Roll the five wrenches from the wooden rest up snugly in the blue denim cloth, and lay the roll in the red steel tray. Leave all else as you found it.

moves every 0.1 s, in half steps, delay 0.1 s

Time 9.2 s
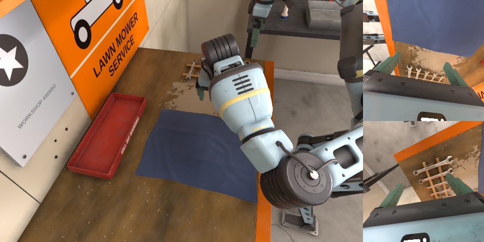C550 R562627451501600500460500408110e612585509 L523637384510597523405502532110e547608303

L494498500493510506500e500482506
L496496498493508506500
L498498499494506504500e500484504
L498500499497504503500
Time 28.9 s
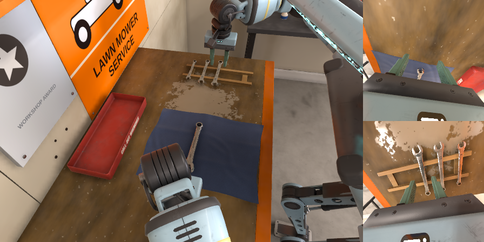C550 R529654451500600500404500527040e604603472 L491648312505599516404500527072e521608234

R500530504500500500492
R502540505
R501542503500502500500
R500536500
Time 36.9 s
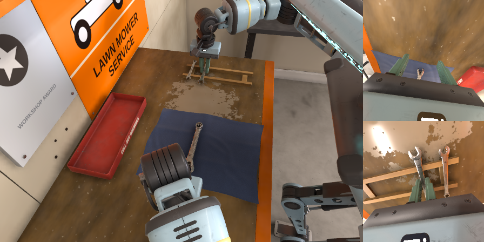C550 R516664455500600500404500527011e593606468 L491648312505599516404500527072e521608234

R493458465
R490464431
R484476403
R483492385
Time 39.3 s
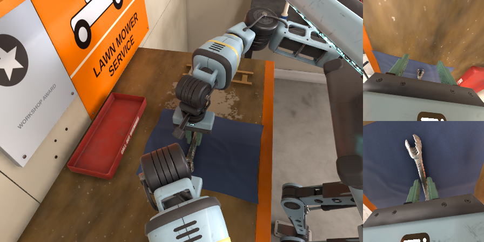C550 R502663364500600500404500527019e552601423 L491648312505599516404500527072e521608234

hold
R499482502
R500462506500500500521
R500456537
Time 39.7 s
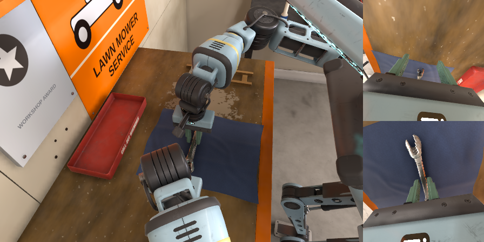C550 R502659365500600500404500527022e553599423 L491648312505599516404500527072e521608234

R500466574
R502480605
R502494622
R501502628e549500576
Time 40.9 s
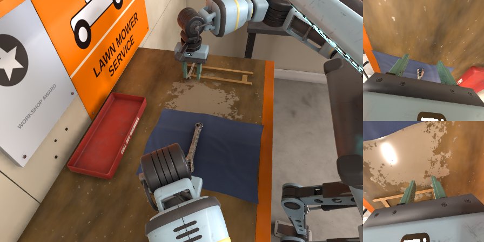C550 R502654440500600499404500527040e578602458 L491648312505599516404500527072e521608234

R500500604
R499500580
R499498554
R500500526
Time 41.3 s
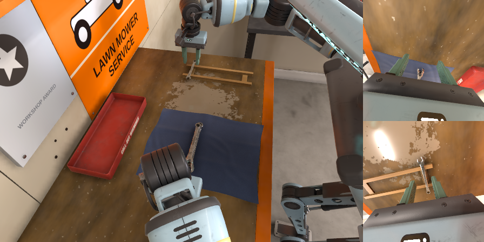C550 R502654458500600499404500527040e580603460 L491648312505599516404500527072e521608234

hold
R500500500
hold
R500502500
R499514497
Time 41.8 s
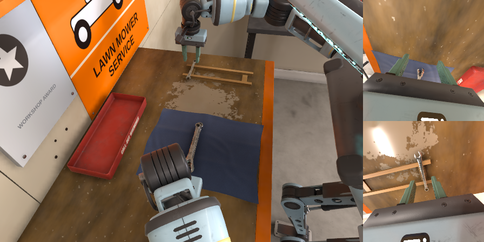C550 R502654459500600500404500527040e580603460 L491648312505599516404500527072e521608234

R500528496500498500492
R500538496
R500542496500500500500
R501538498
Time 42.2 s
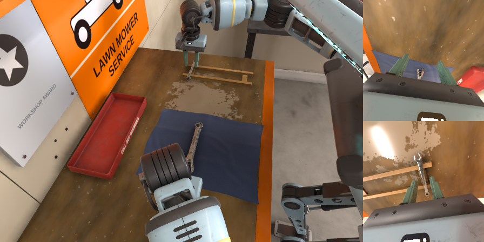C550 R502661458500600500403500526032e580606461 L491648312505599516404500527072e521608234

R500530500
R500516500
hold
hold
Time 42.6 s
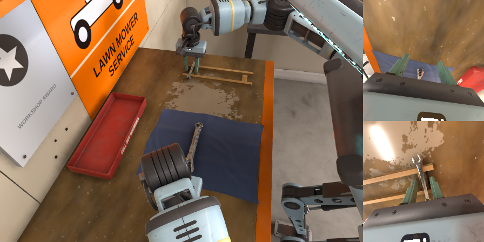C550 R502666458500600500404500526032e580608461 L491648312505599516404500527072e521608234

R500500500500500500468
hold
hold
hold
hold
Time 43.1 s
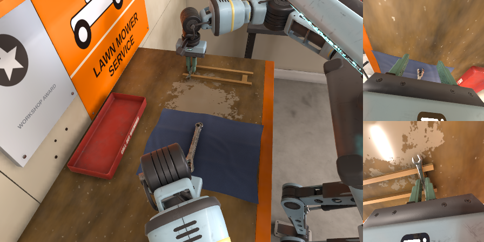C550 R502666458500600500404500526009e580608461 L491648312505599516404500527072e521608234

hold
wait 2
R500480500
R499464493
R498458462
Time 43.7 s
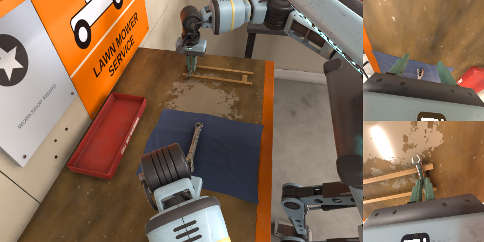C550 R502662458500600500404500526009e580607461 L491648312505599516404500527072e521608234

R499462428
R500476400
R499490383e481480479
R499496376 Le500498500
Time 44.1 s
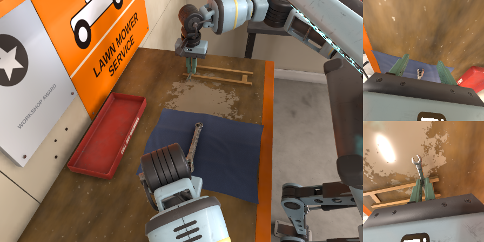C550 R502657438500600500404500526009e577603458 L491648312505599516404500527072e521608234

R501496373
R498496374
R499502376
R497496376
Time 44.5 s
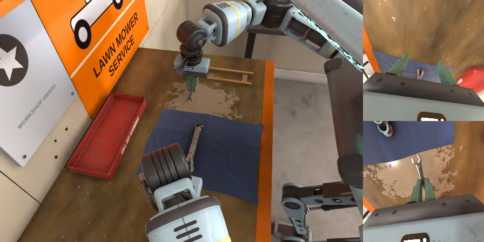C550 R502656414500600501404500526009e572600452 L491648312505599516404500527072e521607234

R499496376
R500496374
R497496376
R497496377
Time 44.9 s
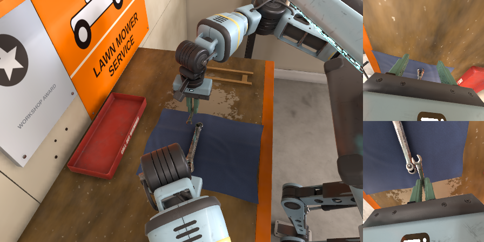C550 R502655387500600500404500526009e562599440 L491648312505599516404500527072e521608234

R499500387
R499512413e474498442
R499526445
R499530476
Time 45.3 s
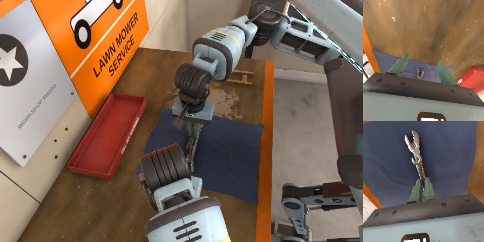C550 R502657366500600501404500526009e554598425 L491648312505599516404500527072e521608234

R500526494499500502510
R500514500497500501508
R499504502
R499500502500500500500
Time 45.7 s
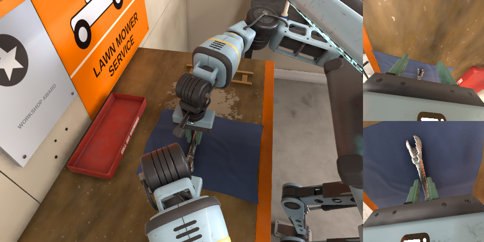C550 R502661364500600500404500526017e553600423 L491648312505599516404500527072e521608234

hold
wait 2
R500482500 L491504511500500500460
R496466505500500500511 L479510526497500501460
R480464528 L462518545496500500461
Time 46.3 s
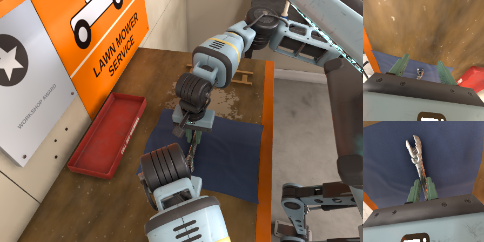C550 R502659364500600500404500526017e553599423 L490648314505599516404500527060e520608237

R462478556497502501500 L450522559495500502500
R446496577496502500500 L441526571495500502500e471496585
R439512585496500500500 L437528574495500502500
R438520587496500500500 L435528575494500504500
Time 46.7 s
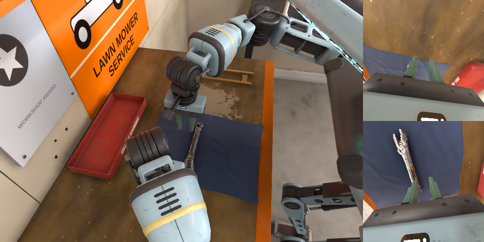C550 R494655374499600498404500527028e554599426 L481653325504599513404501527028e515608250

R436520586495500502500 L435530575494500504500
R438522587 L438532572494500504500
R444524578497500503500 L446536562495500502500
R464536550 L467542538
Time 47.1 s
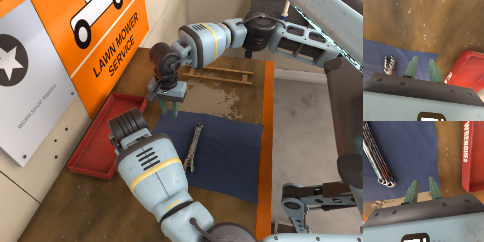C550 R479660395499600494404501527028e552607425 L466660342503600508404500527028e512611279

R483546521 L486544514
R495540502 L496534500
R498526499 L500524500
R500512500 L500512500499500502500
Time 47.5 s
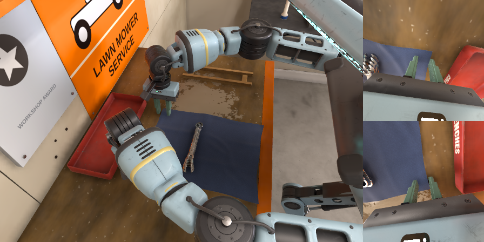C550 R476668400498600493404500527028e552611424 L463668345503600507404501527028e512615283

hold
hold
R502508501 L501508498
R502510501 L503514499
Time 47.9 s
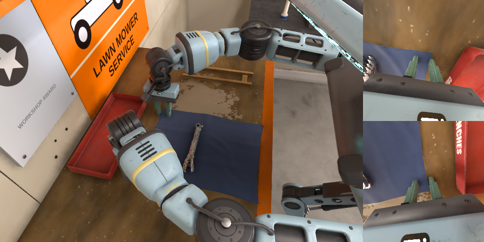C550 R476669400498600493404500527028e552611425 L463669345502600507404500527028e512615282

R504510500 L503514499e500500496
R504510500500500500493 L505516498499500497492
R507510499 L508516497
R510510498501500498486 L510514498500500500490
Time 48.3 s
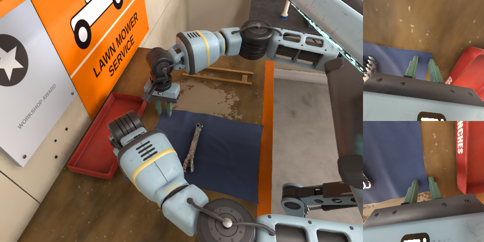C550 R477669400498600493404500527021e552612426 L464669345502600507404500527021e512615281

R510510498 L510514498500500500490
R507508499500500500494 L508514497499500497493
R507508499500500500494 L506514496499500497495
L505512498
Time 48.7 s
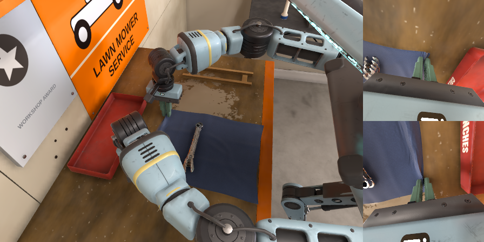C550 R478668399498600493404499527007e553611428 L465669345502600507404500527003e511615279

hold
R502508501
hold
hold
R507490499 L508494497
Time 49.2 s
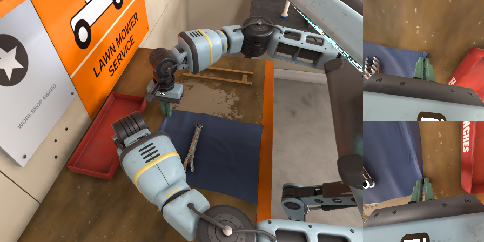C550 R479668399497600493404499527007e553611428 L466669345501600507404499527003e511615279

R517472496500500500500 L516476493500500500500
R534456490500500504500 L530454491500500504500
R549446486503500508500 L547444487501500507500
R561450484504500512500e541452554 L559450483504500510500e504464439
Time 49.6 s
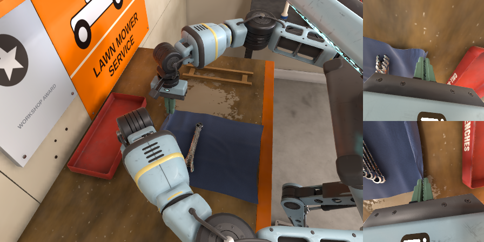C550 R485660397494600494404496527004e558605436 L472661343498600507404496527003e511611272

R569462481505500515500 L566462482505500515500e507468430
R571472480505500519500 L570472481506500518500
R571480480504500521500 L571480480506500522500
R571484480506500526500 L571486480506500526500
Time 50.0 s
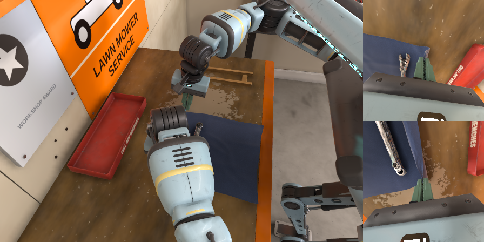C550 R500654393480598498405481527004e568598447 L486654339484598512405481526003e514605257

R571496480508500527500e542474535 L570496481506500526500
R572510478508498527500 L569510481508500527500
R567520480505498524500 L566520482507500525500
R557528482505500519500 L556530484505500519500
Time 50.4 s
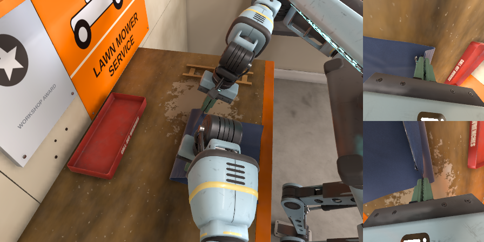C550 R515655389460592504411461524004e576595454 L501655335465592518411461524003e516605248

R544532488505500515500 L541532489504500517500
R525536493502500510500 L525536493502500512500
R513538495501500507500 L513540495501500507500
R508538497502500505500 L508538497500500504500
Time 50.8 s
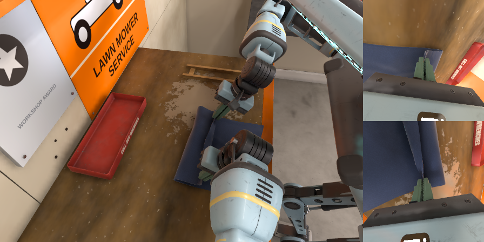C550 R521662387452588506415452524004e576598455 L507663333456587520416452523003e516609246

R507532499502500505515e493512497 L505532498500500504515
R504520500 L504518500
hold
hold
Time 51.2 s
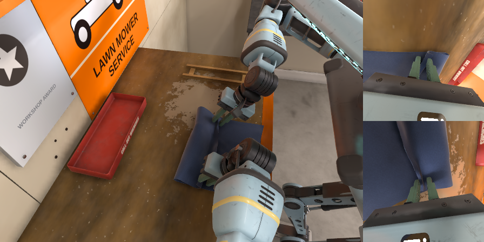C550 R522666387450586507417450523018e575600455 L508666333453586520417449523017e516611247

hold
hold
hold
R506488496498500495500 L507492499498500495500e501484498
R516472492498500490510 L517476496498500488511
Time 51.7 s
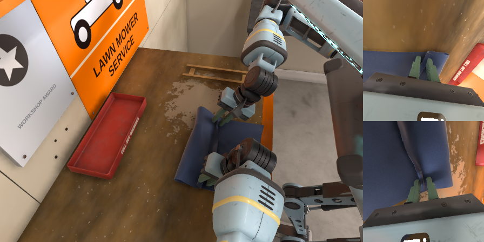C550 R523666387451587506416451523019e575599455 L509666333455587520416451523018e516610247

R536462487493500480500 L536462491496500479500
R558466481490500466500 L559462483490500468500
R574472479489500459500 L580472479487500458500
R588488476489500454500 L592488475487500453500
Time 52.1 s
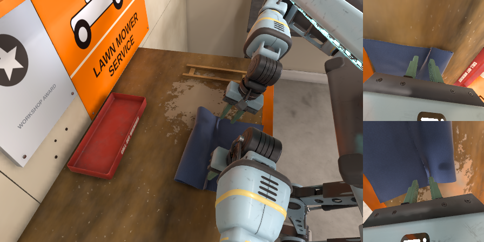C550 R534658383471596501408472526028e577594455 L520659330475596514408472525028e517605246

R592504475489500459500e501502498 L595504474489500459500e501500498
R588514476490500466500e502504501 L591514475490500466500e497504501
R569514481494500478500 L569516481493500475500e499506502
R546512489497500486500 L547512487495502485500e498508504
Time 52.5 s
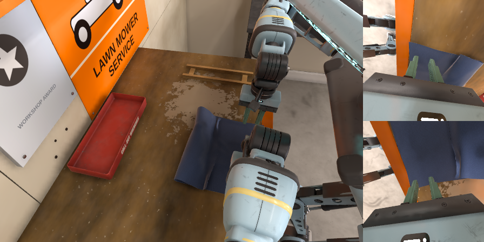C550 R551660378495600494404497527028e577595455 L538661325499600507404497526028e516606246

R522508494 L525508493
R507504499499500497500
hold
hold
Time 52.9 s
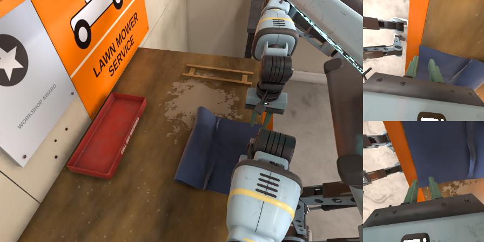C550 R554661377498600494404500527028e577595455 L541662324502600507404500527028e516606246

R496514498 L495512502
R494526498 L491524505
R494532500 L492532503
R496530500 L495532502
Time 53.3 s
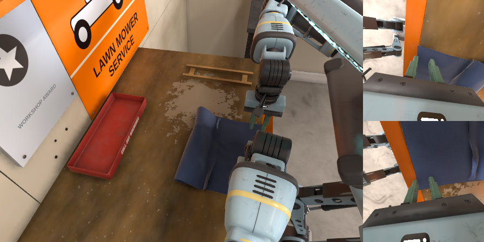C550 R553665377498600493404500527028e575598455 L540666324502600507404500527028e516609247

R498526499 L496526500
R498520499 L497520501
R497512501 L496514500
R495512502500500500492 L493514501500498500492
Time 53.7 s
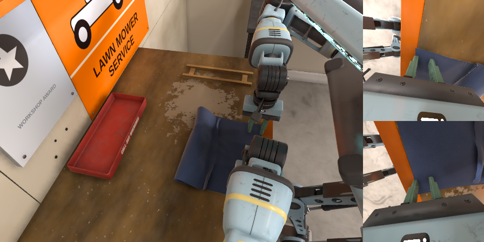C550 R553668377498600494404500527028e575600455 L540669324502600507404500527028e516611247

R490512502 L490514502
R488510504500500500490 L488514504500500500490
R485510505500500500490 L486514503500500500490
R485510505499500502493 L487514501500500500492
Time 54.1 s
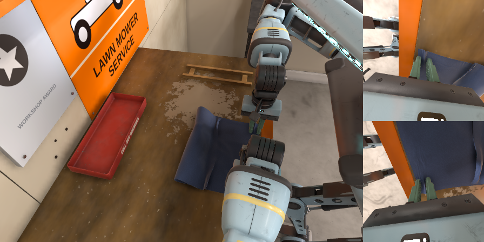C550 R552669378499600494404500527012e574600455 L538669325502600506404500527012e516611247

R490510504499500502494 L488512502500500500494
R494508504
hold
hold
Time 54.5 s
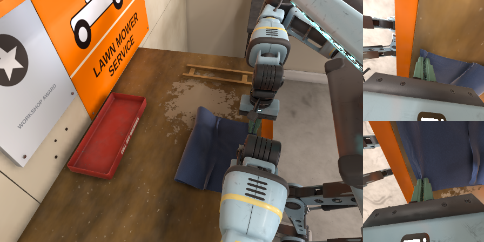C550 R551668378498600493404500527004e575600455 L537669325502600506404500527004e516611247

hold
R487492505 L488496502
R475474507 L476476505
R460448512 L461450510e503470499
R446432516e506482500 L449430514502500501500e504460502
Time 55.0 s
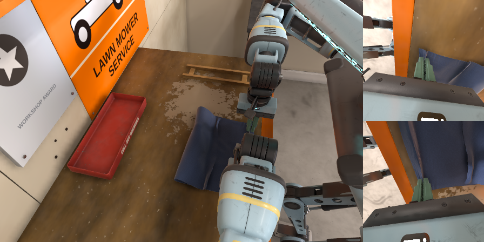C550 R547665379498600493404500527003e575598455 L534665326502600506404501527003e516608247

R431430521e500472489 L434428518e505466509
R417440524e494472482 L419436523e497474518
R407452526 L409450525e496480524
R402464527502500501500 L404462528
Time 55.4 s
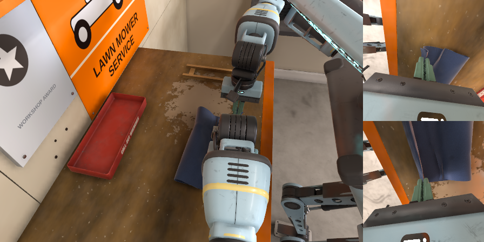C550 R534652383498600493404500527003e575594453 L521652330502600507404500527003e516603248

R399474530 L400474528
R397486529 L398484527
R396500531501500503500 L397498529500500504500e491504544
R397512529502500505500 L397512529501500507500e492506546
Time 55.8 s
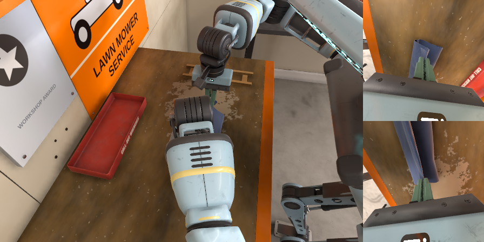C550 R510646389498600493404500527003e567595445 L497646336503600507404501527003e514602259

R400528528503500508500 L400530528502500510500e492512546
R407546526504500510500 L408546525502500510500e491524542
R429552520502500510500 L429552520502500510500
R453560513503500508500 L455558514502500510500
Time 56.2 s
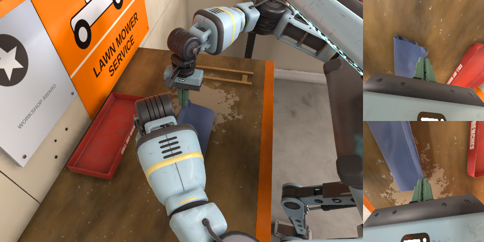C550 R490652395493600495404495527003e560601437 L477653342498600508404496527003e512606268

R473554508 L475554507
R486544503500500504515 L488544504500500504515
R495526502 L496526500
hold
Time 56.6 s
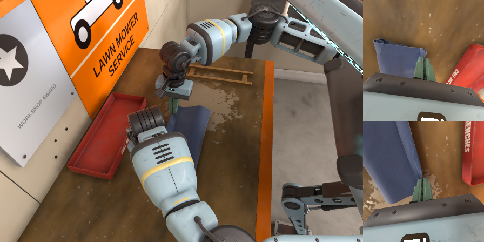C550 R484663396490599495404492527015e558606436 L472663343494599509404492527017e511611270

L500502500
hold
hold
L500500500
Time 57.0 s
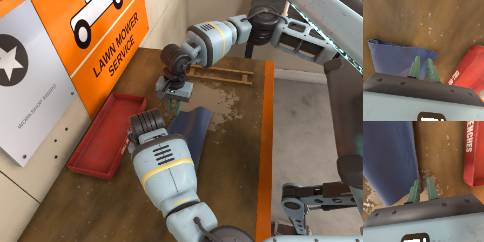C550 R484663397490599495404492526018e558606437 L472663343493599509404491527018e511611269

hold
hold
hold
R505482498 L505482498
R515464495500500500540 L515464495501500498540e503478486
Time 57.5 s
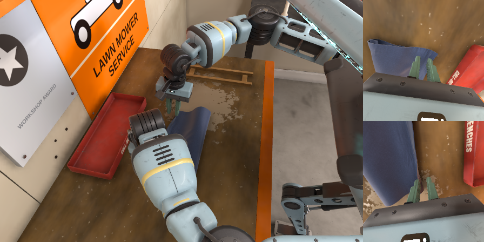C550 R485662396490599495404492526018e558605437 L473662343494599509404491527018e512611269

R542454492496500498540e522470524 L538454487504500495540e506476470
R569458490491500496540e536470543 L563456478506500492540e509482452
R585466488487500495540e548478557 L579466472508500490540e508488438
R593486489486500492540e546498556 L585488468507500488537e513504438
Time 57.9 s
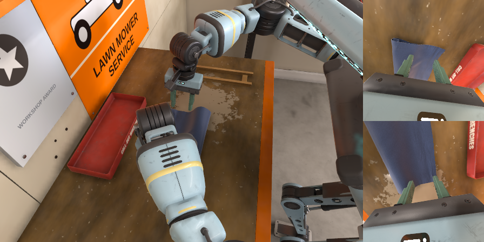C550 R498654394492599490404495527063e566600445 L484653339498599513404495527066e513607260

R576490490487500495500e540498545 L569492474507500488500e510504450
R553496492492500494500 L551498482505502489500
R528498496 L525498491
R509500499
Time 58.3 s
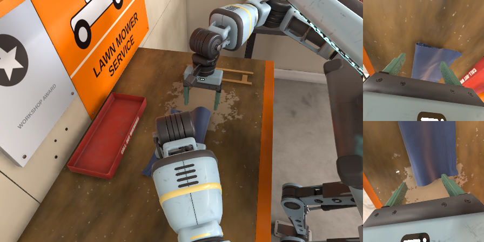C550 R510652393495599484404500527089e572600452 L495652335504598517404499527088e515607252

hold
hold
R498516499500498500496 L497516501500498500496
R497532501 L495532502
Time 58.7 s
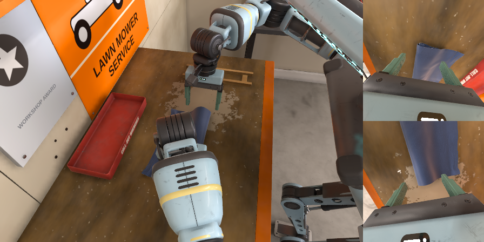C550 R510653393495599484404500527089e572600452 L495653335504598517404500527084e514608252

R497546501 L492544503
R497546501 L492546503
R498544499 L496544500
R500538500 L498540499500498500500
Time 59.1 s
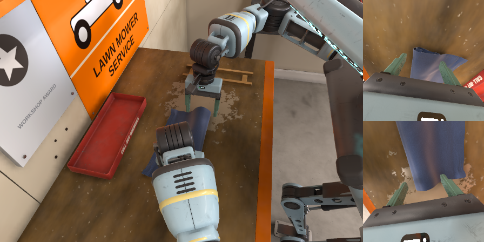C550 R509663393496599484404500526085e571605453 L494663336505598517404500526084e514613252

R500534500 L498534499e500508500
R500528500500498500486 L500528500500500500486
R500516500 L499514502
R500506500500500500481 L500506500500500500477
